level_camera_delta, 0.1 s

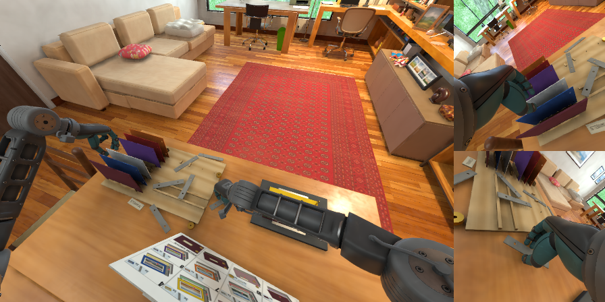R -16 653 313, -1 100 0, -54 0 84, 22, tips 15 28 124, 24 66 125, 6 65 125, -10 40 66. L -437 475 427, -1 100 -5, -37 -5 -93, 20, tips 15 -29 124, 24 -65 126, 6 -64 125, -10 -40 66. Base. Camera 667, 0 75 66, 100 0 0

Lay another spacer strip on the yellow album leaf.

R500500500500500500492t500504500i500495500m500496500r500500500 L500500500500500500499t500500500m500500500r500500500
